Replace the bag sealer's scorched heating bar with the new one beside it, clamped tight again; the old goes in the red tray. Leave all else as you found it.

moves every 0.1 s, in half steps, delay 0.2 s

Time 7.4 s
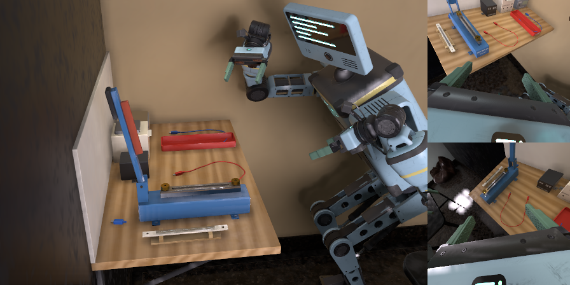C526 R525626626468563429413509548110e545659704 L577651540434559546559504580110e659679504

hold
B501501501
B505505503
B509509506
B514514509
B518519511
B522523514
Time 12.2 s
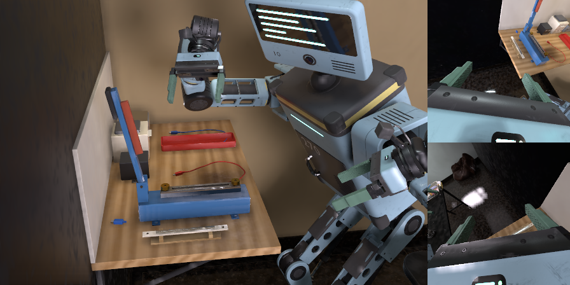C526 R488598510489563423403509521110e487623600 L562623443423558525534505594110e647654429

R502456499e507450510 L500456500e497458499
R502458499e507452510 L502458499e500460500
R500462500e507456510 L503464501e501464502
R500464500499500503500e509458511 L501466502e502464504
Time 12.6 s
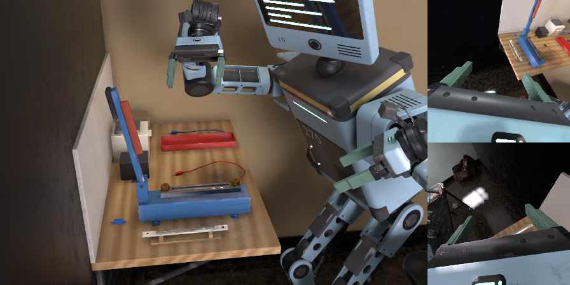C526 R489588510489563423403509521110e489612602 L562614443423558525534505594110e647645429

R501460502e510450513 L500458500e501458502
R501458502500500500500e513448514 L499458498e501456502
R498464501e515450513 L500462500e502460504
R497472499e515454515 L500470500e505464507
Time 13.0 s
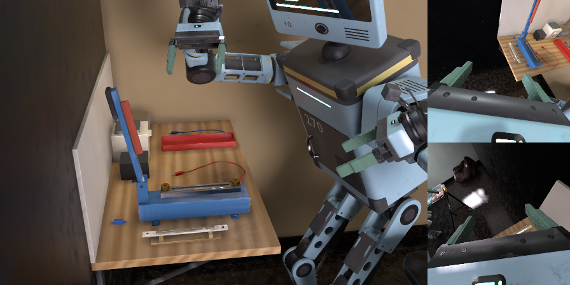C526 R489581510488562423403507521110e490604604 L563606443423558525534505594110e647639430

R497482497e514462516 L497480499e506472508
R495498498501500497500e509480511 L497494499501500497500e500486504
R495504498 L497500499e496496502
hold
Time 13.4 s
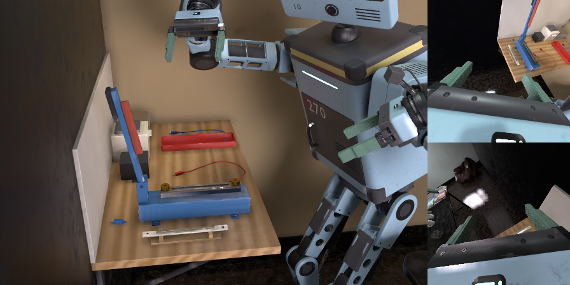C526 R488574510488563423403508521110e493595608 L562600443423559525534505594110e648631431

R500498500500500500500 L500498500
hold
hold
hold
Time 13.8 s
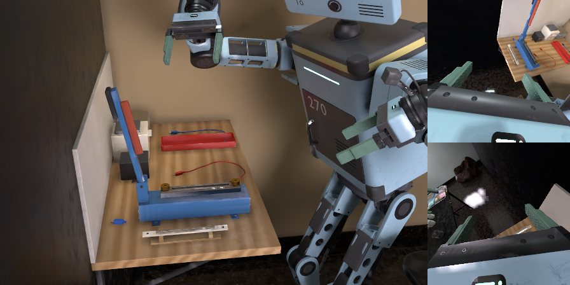C526 R487575510489563423403509521110e494594608 L562600443424559525534504594110e648631431

R499506503502498505500
R492520506506496513500
R483538512512492521500
R479556518517486529500e495506524
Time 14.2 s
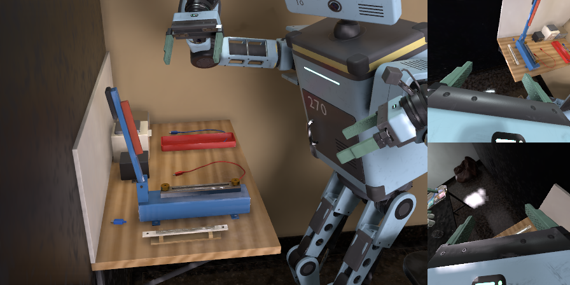C526 R488576510489563424402508521110e494594608 L562600443423559525534504594110e648631431

R474572525523482538500e494508536
R470586531527478543500e495512537
R469600538533474545500e494516542
R471610548539468544500e496516545
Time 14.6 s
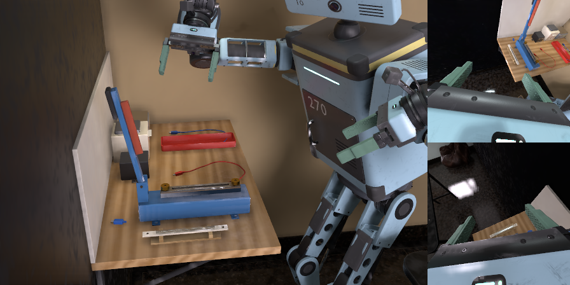C526 R483587514481569430402485511110e493597614 L562600443423559525534504594110e647631431

R472622556544464544500e498520549
R475620563545460542500e501518552
R483622571547456536500e504520553
R489620575547454532500e505520550
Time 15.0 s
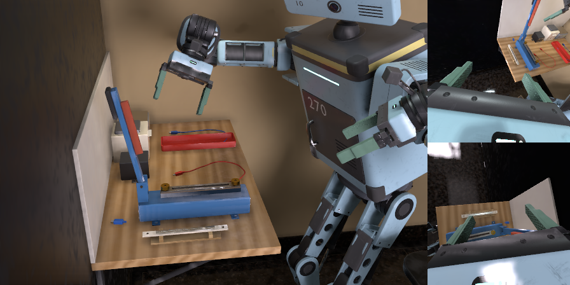C526 R476615525470580448416452475110e492602627 L562600443423559525534504594110e647631431

R496612574544456526500e506518548
R504602573542458521500e506516543
R508588568537462514500e507512541
R509574560531466510500e506510534
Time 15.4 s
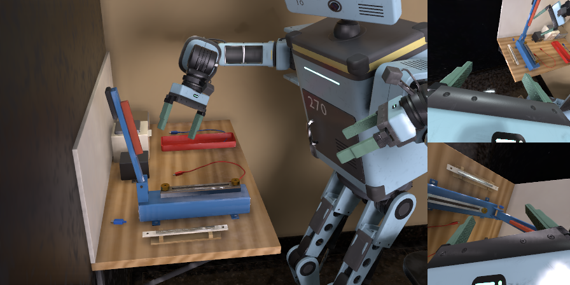C526 R473640541465587466443451434110e493606637 L562600443423559525534504594110e648631431

R510556548523472507500e506506528
R509540535517480504500
R504522520510490502500
R501508508504496500500
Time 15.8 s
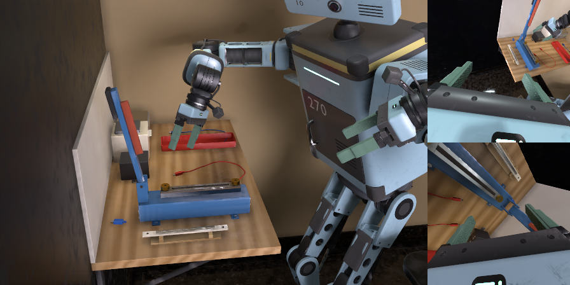C526 R475655553465591476464464414110e495608644 L562600443423559525534504594110e647631431

R501502502
hold
hold
hold
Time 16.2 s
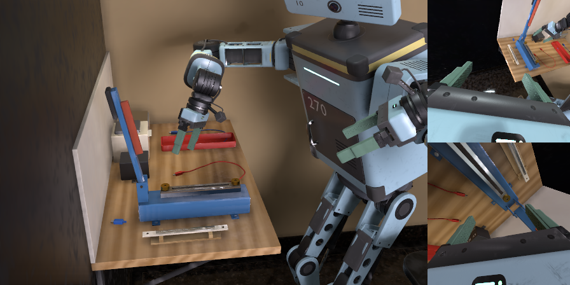C526 R476657555466591478467467412110e495608644 L562600443423559525534504594110e647631431

hold
L496504502
L493506503500502500500
L489510505500504500500e489506500
L485512505498506501500e482508499
L481514506497506499500e484508498
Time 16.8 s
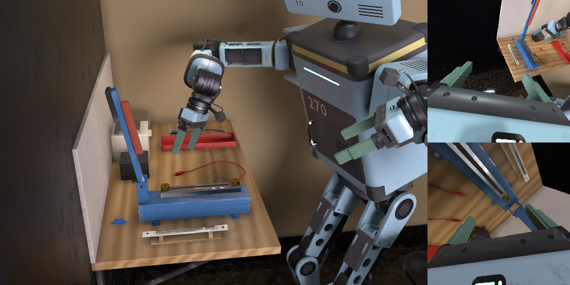C526 R476657555466591478467467412110e495608644 L561601444424559526535504593110e647632431

L480518509497506499500e484510498
L477518512496508502500e482512499
L474522516496510502500e480514500
L471520519496512502500e476512500
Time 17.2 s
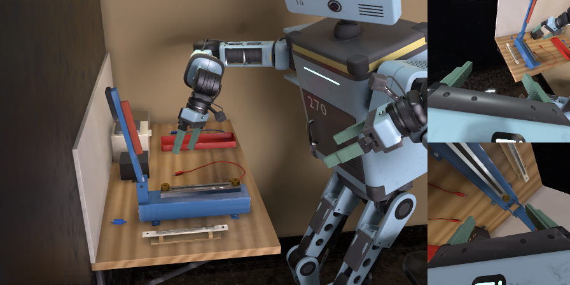C526 R476658555466591478467467412110e495608644 L556605446425560529540506591110e643634431

L467524523496514500500e471514500
L464526527494514501500e469514498
L463526530495516502500e467514499
L461528535493518503500e463514501
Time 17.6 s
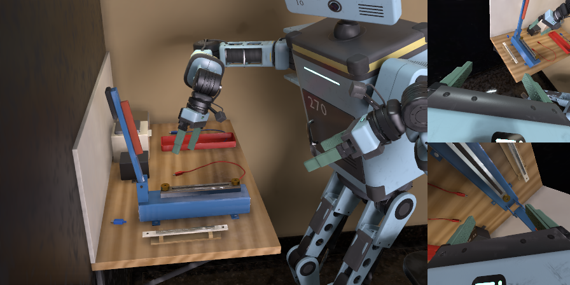C526 R476657555466591478467467412110e495608644 L550610450428561533548509587110e639636431

L459526540490520502500e459512501
L458526545490520502500e456510500
L457526552490522502500e454510500
L457526556488524503500
